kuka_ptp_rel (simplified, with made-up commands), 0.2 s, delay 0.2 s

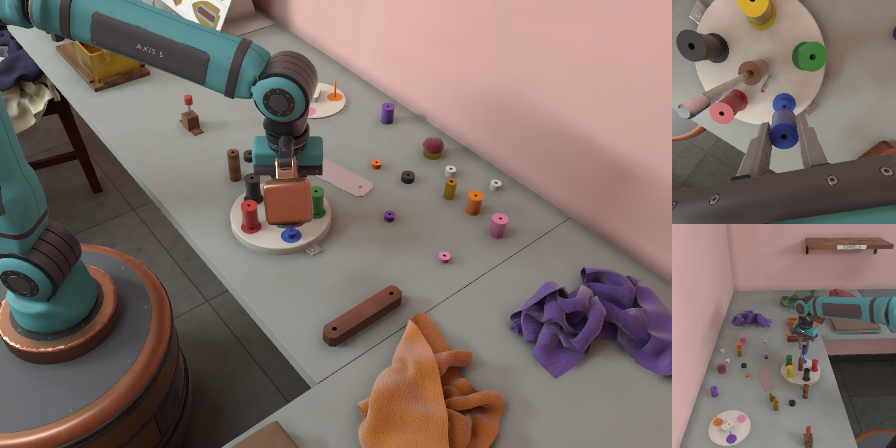R joints 45 -3 109 0 74 78, 448 -394 103, 0 0 -100, 83 -55 0, 28. Base. Camera 28 -1089 817, 44 58 -69, 82 -58 3

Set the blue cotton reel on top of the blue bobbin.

PTP_REL {A1 -0.02, A2 0.08, A3 0.29, A4 0.00, A5 -0.36, A6 0.02}
GRIP(0.0)
